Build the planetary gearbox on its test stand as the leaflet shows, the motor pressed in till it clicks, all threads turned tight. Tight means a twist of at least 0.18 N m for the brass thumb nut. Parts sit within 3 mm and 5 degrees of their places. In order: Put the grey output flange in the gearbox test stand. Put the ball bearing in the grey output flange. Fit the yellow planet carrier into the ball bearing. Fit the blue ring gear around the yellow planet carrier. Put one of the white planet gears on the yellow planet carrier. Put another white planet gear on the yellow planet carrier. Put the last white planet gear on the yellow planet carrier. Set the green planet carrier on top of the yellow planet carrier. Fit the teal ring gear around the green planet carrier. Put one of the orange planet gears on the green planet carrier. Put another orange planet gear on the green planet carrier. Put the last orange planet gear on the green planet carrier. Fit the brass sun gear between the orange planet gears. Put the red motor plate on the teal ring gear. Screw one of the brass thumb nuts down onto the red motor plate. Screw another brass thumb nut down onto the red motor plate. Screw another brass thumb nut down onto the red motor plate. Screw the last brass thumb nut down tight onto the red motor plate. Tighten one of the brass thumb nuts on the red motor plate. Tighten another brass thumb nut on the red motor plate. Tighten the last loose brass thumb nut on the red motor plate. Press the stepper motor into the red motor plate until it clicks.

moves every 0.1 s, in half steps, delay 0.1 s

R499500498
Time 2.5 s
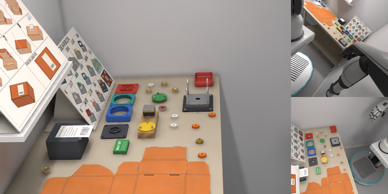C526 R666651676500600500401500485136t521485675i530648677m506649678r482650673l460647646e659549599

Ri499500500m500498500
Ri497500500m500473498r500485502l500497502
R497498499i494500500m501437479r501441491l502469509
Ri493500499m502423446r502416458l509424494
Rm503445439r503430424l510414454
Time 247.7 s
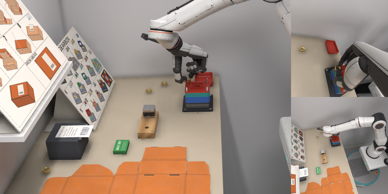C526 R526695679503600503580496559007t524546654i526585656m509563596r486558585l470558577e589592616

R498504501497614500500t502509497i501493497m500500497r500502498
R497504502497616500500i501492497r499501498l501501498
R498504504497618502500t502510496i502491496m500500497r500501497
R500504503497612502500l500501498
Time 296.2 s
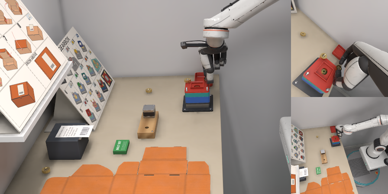C526 R545695678501600503489497599009t525544654i525589657m509561605r486557594l469555585e628579600

R501498502502464503500t499498500i500499499
R503500500502508503500t500501499i501497498m500500499r500500498l501500499
R502500499501550502500t500503499m500500496r500500496l501501497
R500500497500578500500t500504499i500496499r500500496l501501496
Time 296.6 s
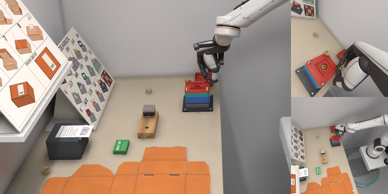C526 R545695678499600504475496597008t525544654i526586656m509561604r486557593l470555584e634579597

R498500497500590500500m500500496r500500496l500500496
R498500497500596500500m500501497r500501497l500500497
R498502497499600498500t501504499i500497499m500501497r500501497l500501498
R498502497498608497500t502505499i501496499m500500497r500501497l500501498
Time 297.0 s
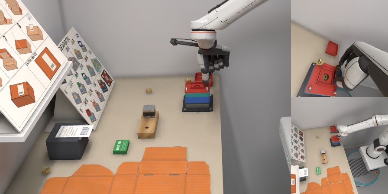C526 R545695678501600504542496591007t524545654i525585656m509562599r486557588l470556579e620580604

R497502500498612497500t502506498i501495498m500500497r500501497l500501498
R497504500499614498500t501507498i501494498m500500497r500501497l501501498
R497504500497616500500i501493497m500501497l501501498
R496504501497618500500t502508497m500501497r499501497l500501498
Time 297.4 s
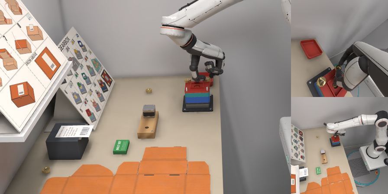C526 R545695677504600502596496529006t524546654i525585656m509562595r486559585l470558577e598587616

R496504501497618500500t502509497i502492497m500501497l500501498
R497504502497620502500
R498504504497618502500i502491496m500500497r500502498l500500498
R501504504497614502500
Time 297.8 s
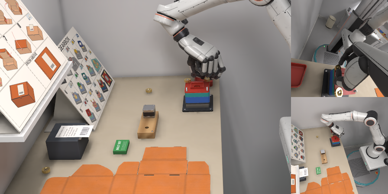C526 R544695676504600498582496443006t524546655i526585657m509564592r485559582l469559575e588597631

R501504504497602502500t501506498i501493497r500501499l500500499
R502502503497560502500t500502499i500498499m500500501r500499501l500500501
R503500500500508503500t500499500i500501500m500500502
R504498499500454503500t500498500i500502500
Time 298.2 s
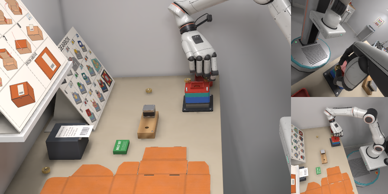C526 R543695677503600495538495408007t524546654i526585657m509563591r486560582l468559574e593599639

R503496498500412503500t500497500i500503500
R502496496501392502500t500497500i500503500
R502496496502384499500t500497500i499505500m500499506r500499503l502498503
R503496498500380497500m500499508l501499504
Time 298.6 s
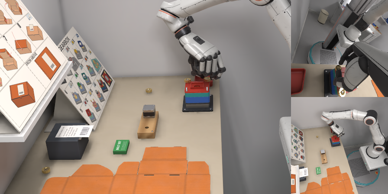C526 R544695677502600497586497450011t524543654i526588657m509563592r486560582l468559574e589598633

R504496499500380497500i499502500m500499510r500496506l501498507
R504498499503382498500m500500507r500497505
R504498499504382499500t501500500m500500505r500498505l501499505
R503496500503384500500r500500503
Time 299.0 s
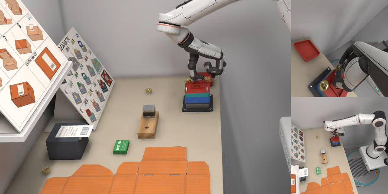C526 R545695677504600500593496536014t524541654i525591657m509562603r486556589l469556582e595589619

R503496500503388500500r500500503l501500502
R503498500503396500500m500500501r500501502
R502500499501402502500r500501502
R501502502501406502500t500504500i500495500
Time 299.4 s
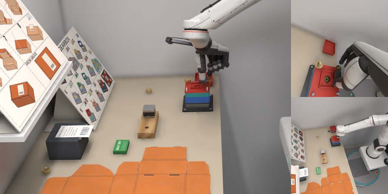C526 R545695678503600503537496593014t525542654i525591657m509562605r486556592l470556584e615581606

R500502500501410502500t500505500
R500500500500412503500i501495500
R503498500501436504500t499499500i500499500
Rt499501499i500498498m500500499r500501499l500500499
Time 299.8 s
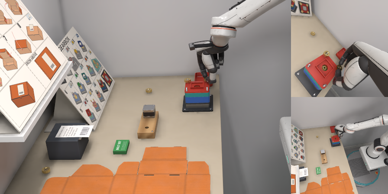C526 R545695678501600503471497596008t525545655i525587657m509562605r486557593l470556584e632579598

R503500500502518503500t500502499i500497498m500500496r500501497l500500497
R500500497501558502500t500503499i500496499m500499495r500500496l500500496
R499500498500582500500m500500495r500500496
R499502498500592500500t500503500r500501497l501501498
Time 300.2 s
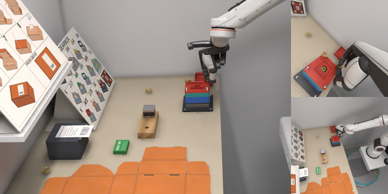C526 R545695678500600504493495600006t524545654i525585656m509561601r486557590l470556581e632579598

R498502497499596498500t501504499i500497499m500501497r500501497l501501498
R496502498499602498500t502506499m500500497r500501497l500501498
R496504498499608498500t502506498i501495498m500500497l500500498
R496504498499612498500t502507498m500500497r499501497l500500498
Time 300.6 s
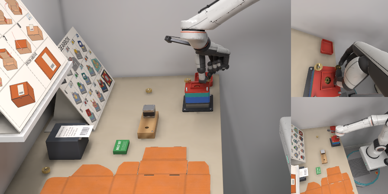C526 R546695677502600504563496578006t523546654i525584656m509562597r486558586l470557578e613581607

R497504500496614498500i501494497m500501497l500501498
R496504501496616498500t502508497i501493497m500501497r500501497l500501498
R497504502497618500500t502509497i501492497m500501497r500501497l501501498
R497504502498620501500
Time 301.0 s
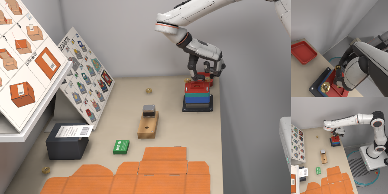C526 R545695676504600501600496503006t523546654i525585656m509563593r486559583l469558576e593591620

R497504502497618502500t503510496i502491496m500500498r500502498l500501498
R498504504497618502500
R501504504497616502500m500501498r499501498l500500498
R501504504497596502500t501506498i500494498m500500499r500500499l500500499
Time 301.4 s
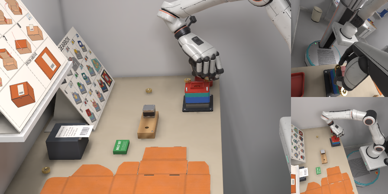C526 R543695676504600497565496424006t524546654i526585657m509563591r486561581l469559574e589598634

R502502503498552504500t500501500i500499500m500500501r500499500l500500501
R503500500500498503500t500499500i500501500r500500501
R504498499500444503500t500498500i500502500r500500501
R503496498500406503500t501497500i500503500
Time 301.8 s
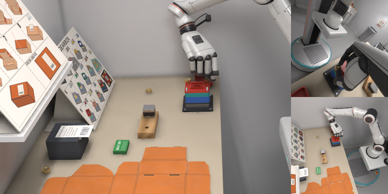C526 R544695677502600496546495411007t523546655i525585657m509563591r486560581l468559574e592599638

R502494496500388500500t500496500i499505500m500499501r500499501l501499501
R502496496502384499500i499505500m500499507r500499503l501497504
R503498498502380499500t500498500m500500509r500496505l501499503
R504498499502380499500m500500509r500498508l502497505
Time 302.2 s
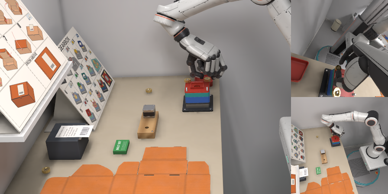C526 R544695677503600498597497474013t524542655i524591657m509562596r486559584l469557576e589596629

R504496499503382498500t501500500m500499507l501497504
R503496500503382498500r500500506l501498504
R503496500502386499500
R503498500501388502500m499500501r500500503l501500502
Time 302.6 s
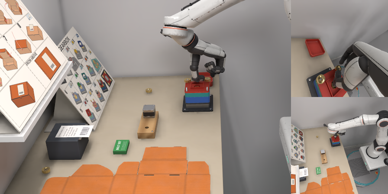C526 R545695677504600501580496559014t524542655i524592657m509561604r486557592l470554582e600586614

R503500500501396502500l500500502
R502500499501402502500l500501502
R500500500502408503500t500505500i501495500m500501501
R500502500502410503500
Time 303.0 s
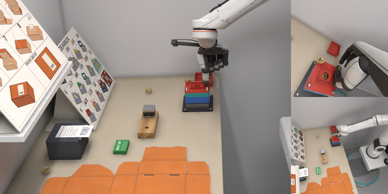C526 R545695678502600503516497599013t524542655i524592657m509561605r486557594l470555584e621580604

R503502500502416503500i501494500
R503500500502442503500t500498500i500499499
Rt500500499i500498498m500500499r500500499l500500499
R501500502500496503500t500501499i500497498m500500496r500501496l500501497
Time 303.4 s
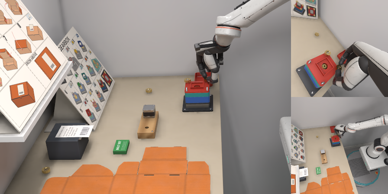C526 R545695678500600504466496594009t525544654i525587657m509562605r486557594l470555584e634579597

Rt500503499i500496499m500499495r500500496
Rm500500495r500500496l501501497
Rt500504499r500501497l501500497
R502500499500504500500m500501498
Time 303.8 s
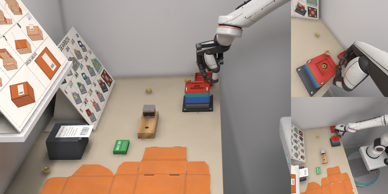C526 R545695679499600504465496594008t525544654i525586656m509562600r486557589l470557581e635579596

R502500499500530500500i501497499r499501498l500500499
R502500499500564500500m500500499
R500502497500584500500
R498502497499594498500
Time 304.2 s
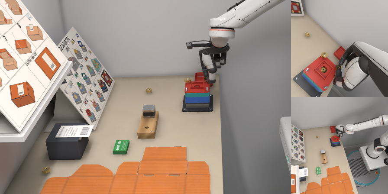C526 R546695678499600504497496600007t524545654i526585656m509562598r486558587l469557579e632579598

R498502497498598497500t501505499i500497499m500500499l501500499
R497502500498602497500i500496499m500500498r500501498
R497504500498608497500t501506498m500500497l501501498
R497504500498612497500t502507497i500495498r500501497l500501498
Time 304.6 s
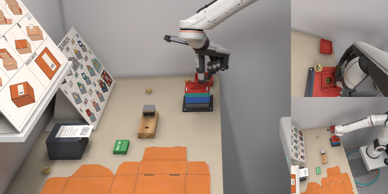C526 R545695677502600504566496575007t523545655i526584656m509562597r486559586l470557578e612582608

R497504500499616498500t503508497i501494497m500501497r500501497l500501498
R497504500497618500500t503509497i501493497r500501497l500501498
R497504500497618500500m500501497l501501498
R498504501497616500500t502510496i501492496r500501498l501501498
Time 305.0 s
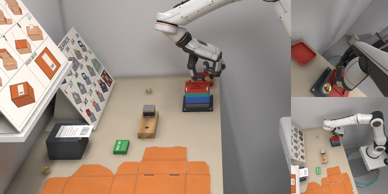C526 R545695676504600501600496497007t524546655i525584656m509563593r486560583l469558575e592591621

R500504503496616501500m500500497r500501498
R500504503497616502500
R500504503498614501500r499501498l500500499
R501502502498588501500t501505498i501495498r500500499
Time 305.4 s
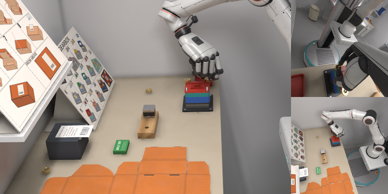C526 R544695677503600497562496422007t524546654i525585656m509563590r486561581l469559574e589599635

R503500500498542504500t500500501i500499500m500500501r500500501l500500501
R504498499498486504500t500499500i500501500
R504496499500434503500t501498500i500502500r500500501
R502496496501402502500t500497500i499503500
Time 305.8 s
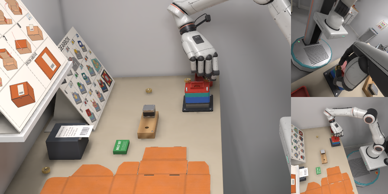C526 R544695677502600496549495413008t524545655i525585656m509563591r486560582l469559574e592599638

R502496496500386500500t500497500i500503500
R503498498502382499500i500505500m500499505r500499503l501498503
R503498498502382499500m500499508l501497504
R503496498503382498500i499502500m500499510r500496506l500499503
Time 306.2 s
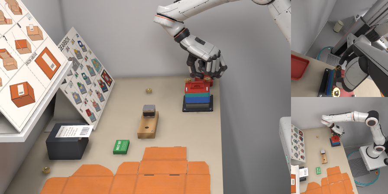C526 R544695677503600498598497479013t524542655i525590656m509562594r486560584l469558576e589596628

R504496499503382498500m500500508r500497505l501497504
R503496500502382499500m500500506r500498505l501498504
R503496500502386499500l501498504
R503498500503390500500r500500503
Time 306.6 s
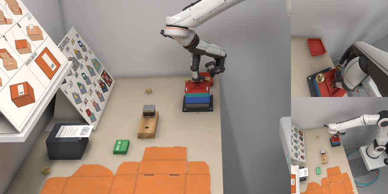C526 R545695678503600501578497563013t524542655i524591656m509562604r486556590l470555581e601586614

R503500500503396500500m500500501r500500503l500500502
R502500499501404502500t500501500i500499500r500501503l500501502
R500502500501408502500t500505500i500495500
R502502499502412503500
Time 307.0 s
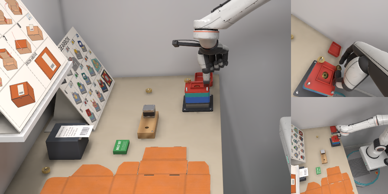C526 R545695678502600503513497599013t524542655i524591656m509562605r486557594l470555584e622580603

R503500500501418504500t500501500i501495500
R503498500501450504500t500499500i500499500
R501498502502490503500t500501499i500498499m500500499r500500498l501500499
R502500499501534502500t500504498i500496498m500500496r500500496l501501497
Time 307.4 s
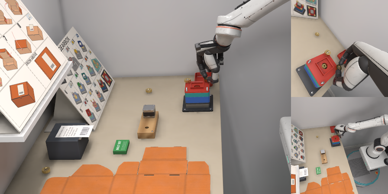C526 R545696678499600504466496594009t524544655i525587657m509562605r486557594l470555584e634579596

R500500497500570500500i501496498m500500495r500500496l501501496
R499500498500586500500m500500496r500500496
R499502498500594500500m500500497r499501497l500501498
R499500498499598498500t501503499i500497499r499501497l500501498
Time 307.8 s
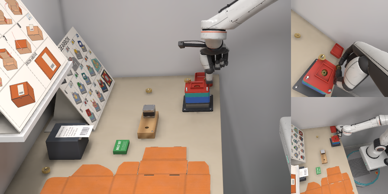C526 R546695678500600504517496598006t524545654i526585656m509562600r486557589l470556580e627579601

R498502497499604498500t502505499i500497499m500501497r500501497l500501498
R496502498498610497500t502506498i500496499m500501497r500501497l500500498
R496502498498612497500t502507498i501495498m500501497r500501497l500500498
R497504500497616500500t502507498i501494498m500500497r500501497l500500498
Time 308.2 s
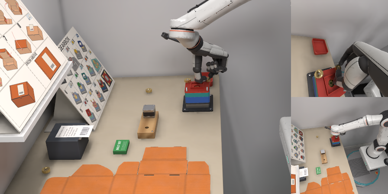C526 R545695677503600503583496556007t524546654i525585656m509563596r486559586l469557578e605584611

R496504501497618500500t502508497i501493497m500500497l501501498
R497504502497618500500m500500497r500501498l501501498
R497504502496618501500t501509497i501492497m500501497r499501498l500501498
R498504504497618502500i502491496r499501497l500501498
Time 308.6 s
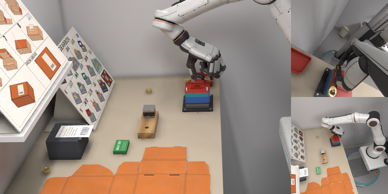C526 R544695676504600500596496472006t524546654i525585656m509563592r486560583l470558575e589594626

R501504504497616502500
R501504504498612501500i501492497m500500498r500501498l500500499
R502502503498580504500t501504499i501496499m500500499r500501500
R504500502498530504500t500499500i499500500m500500501r500500501l500500501
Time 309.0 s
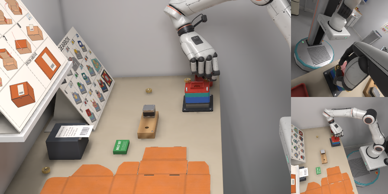C526 R543695677503600496543495410007t524546655i525585656m509564590r486560580l469559573e591599638

R504498499498474504500i500501500
R504498499500424503500t501498500i500502500m500500501
R502496496501398502500t501497500i500503500
R502496496500386500500t500496500i499505500m500499502r500499502l501499501
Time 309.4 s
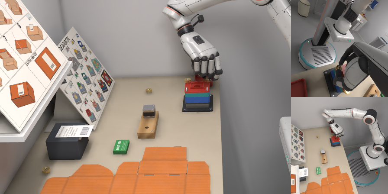C526 R544695677502600496568496427009t524545655i525586657m509564591r486560582l468559574e591599637

R503496498500382497500m500499507r500498506l500500503
R503498498503380498500t500499500m500500508r500499505l501498506
R504498499502382499500i500501500m499500509r500500505l501499505
R503496500502382499500m499499507r500501504
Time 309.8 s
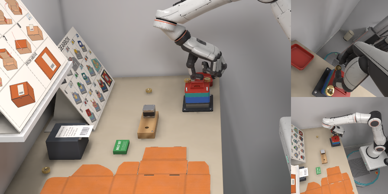C526 R545695677503600499600497505014t524542655i524591657m509563599r486559587l469557579e591593624

R503496500502382499500r500500503l500500502
R503496500503386500500r500500503l500500502
R503498500503392500500m500500502l500500502
R503500500503398500500r500499502
